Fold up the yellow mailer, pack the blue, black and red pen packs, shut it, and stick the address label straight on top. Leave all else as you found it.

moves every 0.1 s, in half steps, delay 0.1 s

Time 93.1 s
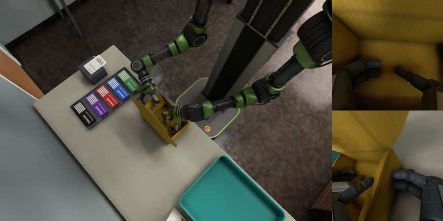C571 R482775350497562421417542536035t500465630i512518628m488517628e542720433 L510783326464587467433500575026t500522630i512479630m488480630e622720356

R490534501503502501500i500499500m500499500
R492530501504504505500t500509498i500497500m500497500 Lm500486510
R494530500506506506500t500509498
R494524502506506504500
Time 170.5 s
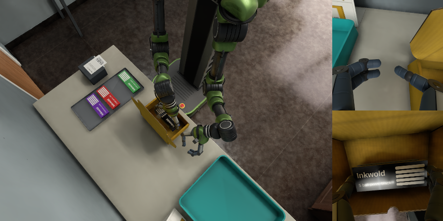C571 R510775337488599492433498574126t500422642i512586639m488588638e498754434 L533759292447569450431499572026t500522630i512479630m488478630e572765381

hold
hold
hold
Rt500512504i500488505m500494503
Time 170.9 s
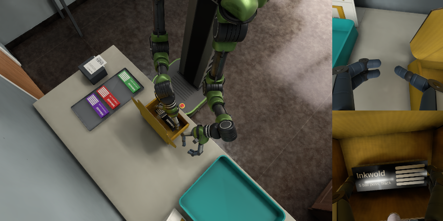C571 R510777337489599492433498574126t500422642i512587639m488588638e498754435 L533759292447569450431499572026t500522630i512479630m488478630e572765381

Rt500499500i500500501m500501500
Rt500498500i500501499m500501499
Rt500498500i500502498m500502498
Rt500497500i500503497m500503497
Rt500491495i500508494m500508494
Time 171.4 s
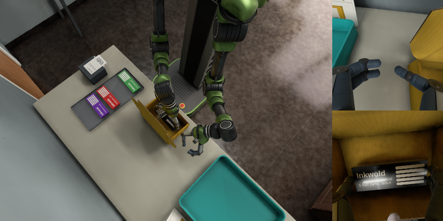C571 R510777337488599492433498574126t500418641i512589637m488590636e498754435 L533759292447569450431499572026t500522630i512479630m488478630e572765381

Rt500484488i500512492m500512492
Rt500489491i500507495m500508495
Rt500495495i500501499m500503498
Ri500496502m500497502
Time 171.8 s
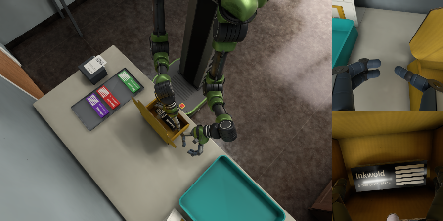C571 R510777337488599492433498574126t500405632i512597632m488599631e498754435 L533759292447569450431499572026t500522630i512479630m488478630e572765381

Rm500494503
Rt500499500
hold
R501496502
R501486502m500501500
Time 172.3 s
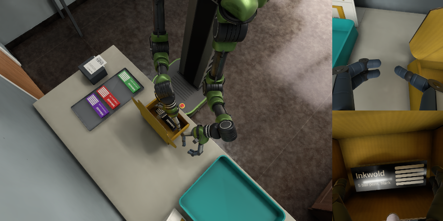C571 R510777337488599492433498574126t500406633i512593634m488592634e498754435 L533759292447569450431499572026t500522630i512479630m488478630e572765381

R501470502
R499442503498500501500
R500412506496500499500
R490400520494500500500
